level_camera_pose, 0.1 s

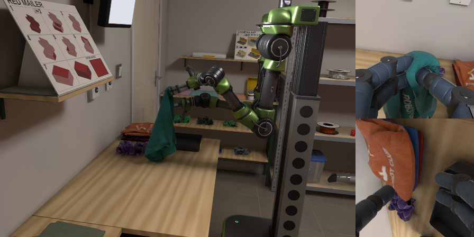R -10 546 1997, -67 72 -18, 73 68 2, 46, tips 0 -32 145, 12 31 146, -12 31 146. L -13 293 1589, -90 42 15, 15 -3 99, 0, tips 0 5 146, 12 -9 146, -12 -8 147. Base. Camera 678, 1 27 96, 100 -4 0
R498637749433572482573568502046t500500500i500500500m500500500 L497573647410542515515497599000t500500500i500500500m500500500 B500500500

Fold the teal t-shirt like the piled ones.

R498637749433572482573569502047t500499500 L496572647410541515515497599000t500477486i500515493m500520490
